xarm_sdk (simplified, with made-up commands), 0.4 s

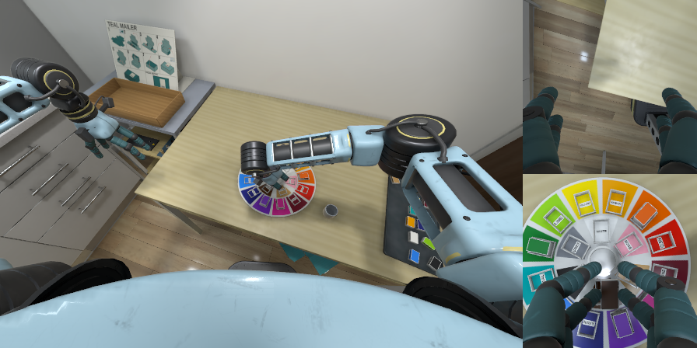R 440 -27 76, 32 -28 -91, -64 -77 1, 17, tips 19 -17 131, 19 17 131, -19 17 131, -19 -18 131. L 439 445 195, 0 0 -100, 0 -100 0, 112, tips 19 66 131, 19 -66 131, -19 -66 131, -19 66 131. Base. Camera 122 6 611, 52 3 -85, 5 -100 0
right.set_servo_cartesian([439.7, -26.5, 75.5, 179.5, -24.9, -39.8])
right.set_gripper_position(129)
right.move_thumb(18.6, -16.5, 130.9)
right.move_index(18.6, 16.6, 131.0)
right.move_middle(-18.6, 17.3, 131.3)
right.move_ring(-18.6, -17.7, 131.4)
left.set_servo_cartesian([439.1, 444.7, 194.6, 180.0, 0.1, 0.0])
left.set_gripper_position(850)
left.move_thumb(18.6, 66.1, 131.0)
left.move_index(18.6, -66.1, 131.0)
left.move_middle(-18.6, -66.1, 131.0)
left.move_ring(-18.6, 66.1, 131.0)
base.move(0.0, 0.0, 0.0)

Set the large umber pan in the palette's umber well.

right.set_servo_cartesian([442.9, -11.2, 59.4, 180.1, -24.9, -38.1])
right.set_gripper_position(132)
right.move_thumb(18.6, -16.7, 130.9)
right.move_index(18.6, 16.5, 131.0)
right.move_middle(-18.6, 11.9, 130.3)
right.move_ring(-18.6, -12.4, 129.9)
left.set_servo_cartesian([439.1, 444.4, 194.7, 180.0, 0.1, 0.0])
base.move(0.0, -0.1, 0.0)
